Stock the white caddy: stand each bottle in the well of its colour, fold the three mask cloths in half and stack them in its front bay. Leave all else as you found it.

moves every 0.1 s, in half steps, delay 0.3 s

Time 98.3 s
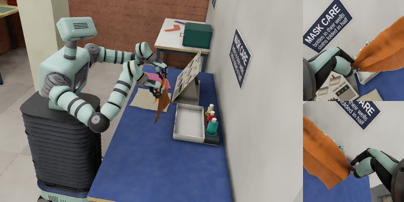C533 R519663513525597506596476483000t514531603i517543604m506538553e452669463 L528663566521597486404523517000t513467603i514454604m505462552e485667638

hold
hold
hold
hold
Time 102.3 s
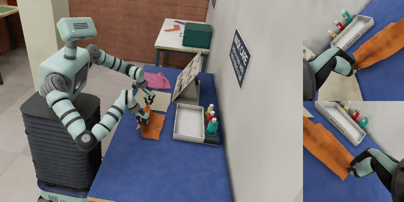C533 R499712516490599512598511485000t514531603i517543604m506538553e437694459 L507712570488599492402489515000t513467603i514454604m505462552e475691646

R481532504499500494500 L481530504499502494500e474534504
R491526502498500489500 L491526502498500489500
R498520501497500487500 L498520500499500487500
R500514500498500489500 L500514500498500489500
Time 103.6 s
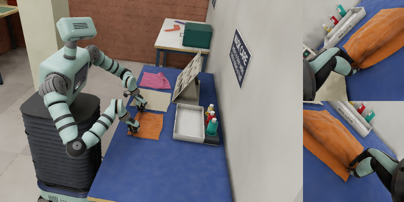C533 R489726517495599511599506485000t513531603i516543604m506538553e426703458 L498727571492599491401494515000t513467603i514454604m505462553e466702650

Rt500494501i499507501m500500504
Rt500498500 Lt500503500i500498500m500501503
Lm500500501
R498494501 L498494500i500501500m500500501
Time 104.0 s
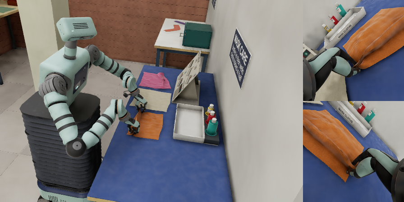C533 R489726517495599511599507485006t513526605i513552605m506536560e426703458 L498727571492599491401494515006t513473604i513447605m505463560e466702650

R498488501 L498488500
R498480500t500498500i500502500 L498478501t499502500i499498500
R500468500 L500468502499500498500t500502500
R504462501499500498500t500496500i500503500e516490504 L504464501t500505500i500495500
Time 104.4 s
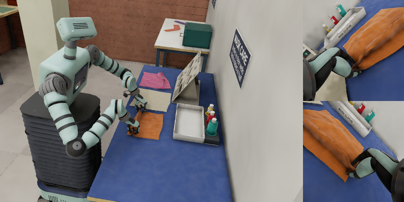C533 R489726517495599511599506485009t513524605i513555605m506536562e426703458 L498726571492599491401494515010t513476604i513445605m505463562e466702650

R513464499499500496500t500493500i500506500 L511466498499500498500t500506500i500494500
R521472497499500496500t500496500i500503500 L519470496499500496500t500504500
R526480496499500494500t500493500i500507500 L525480498499500494500t500508500i500492500
R523488497t500498500i500502500 L523488497t500504500i500496500
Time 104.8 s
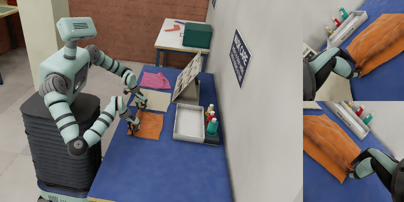C533 R490720517496599510599506485011t513522605i513557605m506536562e428701458 L498721571493599491401495515013t513478604i513443605m505463562e468699649

R517494498499500496500t500493500i500507500 L517492498499500496500t500508500i500492500
R511494498t500492500i500508500 L509494498t500507500
Ri500507500
Lt500503500
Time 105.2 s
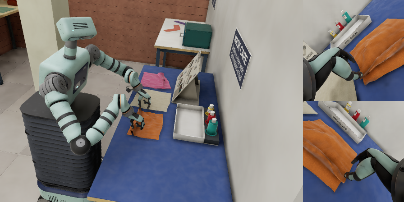C533 R495717516499599510599503485021t513516605i513563606m506536562e431699459 L503717570496599490401498515024t513485604i513435605m505463562e470697648

hold
hold
R500500500t500501500i500499500 L502500500t500499500i500501500
R504506499t500503500i500498500 L505504497t500496500i500503500
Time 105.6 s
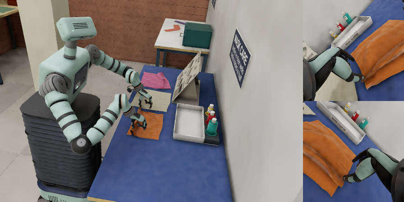C533 R497716516500600510599501485032t512509605i513570606m506536562e432699459 L505716570498599490401499515033t512492604i513430605m505463562e470697648

R508512500t500504500 L510512494t500495500i500505500
R511516498t500508499i500493499m500500498 L512518494500498500500t500498500i500502500
R509522498t500503500i500497500m499500500 L507522496t500497500i500503500
R502524500t500505500i500494500 L501524496500500500500t501491499i501508499m500500498
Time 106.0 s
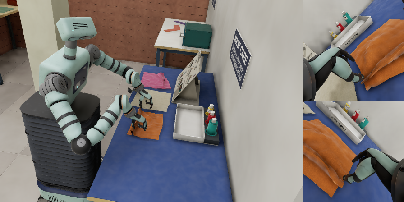C533 R498718516500600510599501485030t513510605i513569606m506536562e431700459 L506718569498599490401499515031t513490604i513431605m505463562e470697648

R496524501t500499500i500501500m500500501 L496524499t500498500i500502500m500501500
R491524502i500501500 L492522500t500501500i500499500
R493520503 L494520501m500500501
R496516501 L496516501
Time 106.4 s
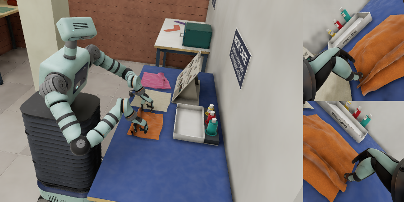C533 R499723515500600510599501485022t513515604i513564605m505536562e430702460 L508723568497599490401499515022t513484604i513438605m505463561e469699647

R496512501t500499500 L496512501
R496510501 L496508501
hold
Lt500502501
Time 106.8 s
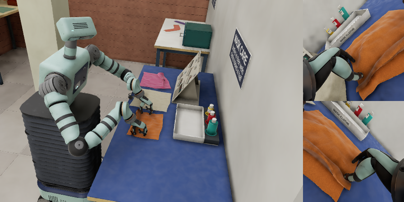C533 R498727516501600510599500485025t513514604i513566605m505536562e428704461 L507727568498599490401499515025t513487604i513435605m505463562e467702647

Rt501497501
Ri500498500 Lt500503501i500501501
Rt500501501i500497501 Lt500499501i500502501
Rt500504500i500495500 Lt500496500i500505500
Li500505500
Rt500505500i500494500 Lt500495500i500506500
Ri500499500 Li500501500
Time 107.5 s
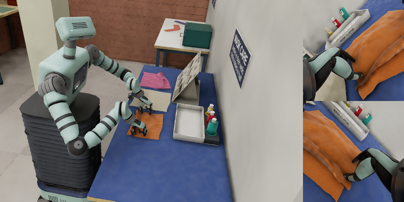C533 R498727516501600510599500485024t512515605i513566605m505537562e428704461 L506727568498599490401500515024t513485605i513434606m505463562e467702647

L500510502t500494500
Rt501508499i501492499 Lt501493499i501508499
Rt502520495i502479496m500500498 Lt501480495i502521496m500500498
Rt503531489i504467490m500500497 Lt503469489i504532490m500500497
Rt504534487i505467488 Lt503466486i504534487
Rt504533487i504479491m500500497 Lt503475489i503525489m500500497
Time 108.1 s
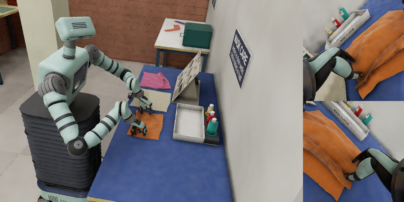C533 R498727516501600510599501485023t512516605i512566605m505537562e428704461 L506727569498599490401499515023t513484605i513434606m505463562e467702647

Rt503523490m500500497 Lm500500497
Lt501484493
Rt503524489i503485492m500500497 Lt501482491i503522489m500500497
Rt503525488i503483491 Li503523489
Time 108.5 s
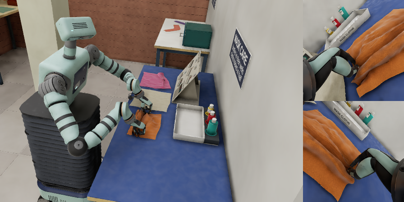C533 R498728516500600510599501485000t513531601i515543600m505537559e427704461 L507728568498599490401499515000t515464600i515452602m505463559e467702647

R500504498500502500500t503523489i503484492m500500497 L500504502t501483492i503522490m500500498
R502500499t502520492i502486494 L500500502t501486494i503519492m500500498
R502492499t502518493i502488495 L500494502t501488495i503517493m500500498
R502478499500500498500t502517494i501489496m500501499 L501478502502502500500t501488496i503516494m500499498
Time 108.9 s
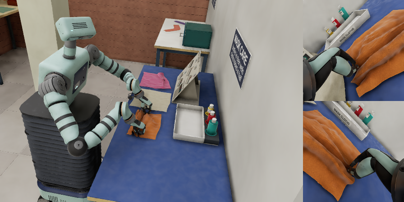C533 R498728516501599510599501485000t513533602i515544601m506537555e427704461 L506728568498599490401500515000t514463600i514451603m506463555e467702647

R502460500499502496500t501516494i500490496m500501499 L501460502500502498500t501489496i503515494
R502440500499502496500t501515494 L504442501499502496500i502514494
R506428499499502496500t502515494i502490496 L508428500t499489496
R515422497499500494500 L515422497501500496500t500490496i500513494
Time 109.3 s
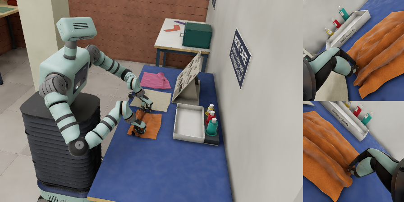C533 R499725516501599510599500484000t513533603i515545603m506537553e428704461 L507725568498600491401499515000t515464602i516452604m506463553e468701647

R522420495499500494500t502514495 L523420497499500494500
R530420495499500494500 L532422495499500494500
R536422494497500493500 L538424494500502492500i502513495
R543428493497502493500i501490496 L544428496498502491500t502491497
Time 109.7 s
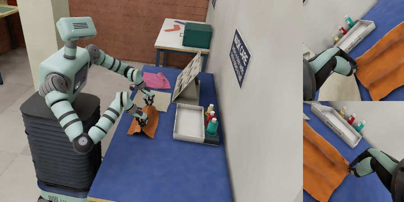C533 R502709515506599510599496484000t513533603i515545603m506538553e434698460 L510709568501600490401503516000t513464602i513452604m506462553e473695645

R545434494499502494500 L546434494497500493500
R538444494499500494500 L540444495499500494500
R530454495499500494500 L532456495
R521468497 L521468497499500496500
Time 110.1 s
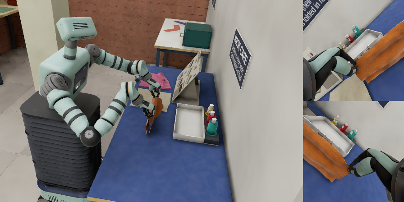C533 R511693514510599508598491483000t512533604i514545603m506538553e442688461 L520694567506599489402508517000t513464602i513452604m506462553e479685642

R513480499 L513478499
R504488499
L500496500
hold
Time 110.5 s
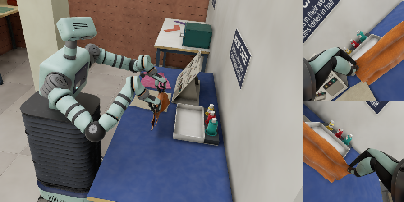C533 R518685512513599508598489483000t512533604i514545603m506538553e447682463 L527685565509599489402511517000t513464602i513452604m506462553e482679639

hold
hold
hold
hold
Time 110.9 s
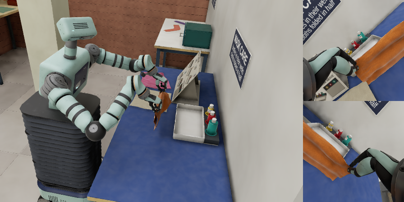C533 R518684512513599508598488483000t512533604i514545603m506538553e448681463 L527685565509599489402511517000t513464602i513452604m506462553e482678638

hold
hold
hold
hold
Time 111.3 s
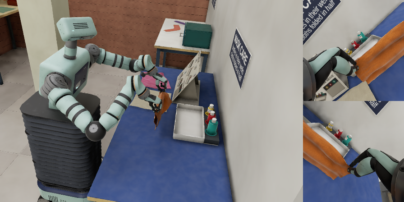C533 R518684512513599508598488483000t512533604i514545603m506538553e448681463 L527685565509599489402511517000t513464602i513452604m506462553e482678638

hold
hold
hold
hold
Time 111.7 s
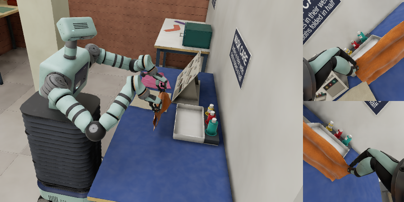C533 R518684512513599508598488483000t512533604i514545603m506538553e448682463 L527685565509599489402511517000t513464602i513452604m506462553e482678638

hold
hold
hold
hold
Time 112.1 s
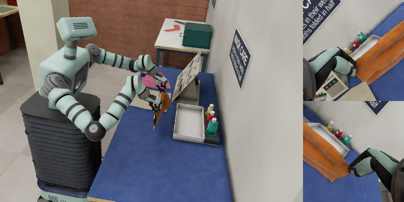C533 R518684512513599508598488483000t512533604i514545603m506538553e448682463 L527685565509599489402511517000t513464602i513452604m506462553e482678638

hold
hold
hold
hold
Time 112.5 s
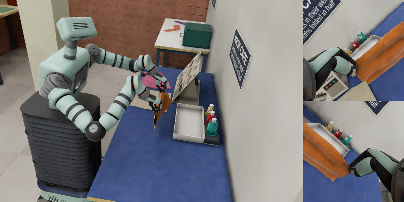C533 R518684512513599508598488483000t512533604i514545603m506538553e448682463 L527685565509599489402511517000t513464602i513452604m506462553e482678638

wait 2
B502502501
B511508503
B523516505
B531522506
B530521506
B520515504
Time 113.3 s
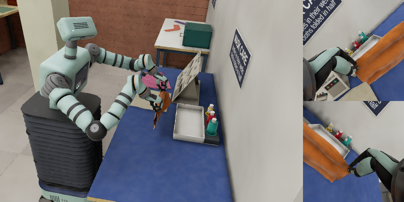C533 R520684514514599509598488483000t512533604i514545603m506538553e450682465 L529684567510599489402512516000t513464602i513452604m506462553e484679640

hold
R475486492501500496500
R479488491
hold
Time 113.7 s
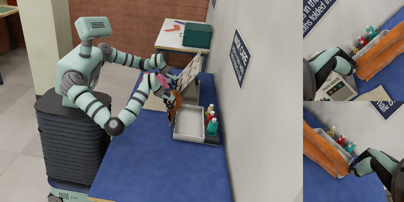C533 R537686524512599508598490485000t512533604i514545603m506538553e465682472 L546686577509599488402510515000t513464602i513452604m506462553e496679648

hold
L509504506
hold
hold
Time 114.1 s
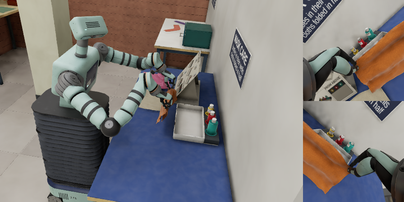C533 R533684522514599509598488485000t512533604i514545603m506538553e465682472 L541684575510599489402512515000t513464602i513452604m506462553e496678648

R492494498
hold
hold
hold
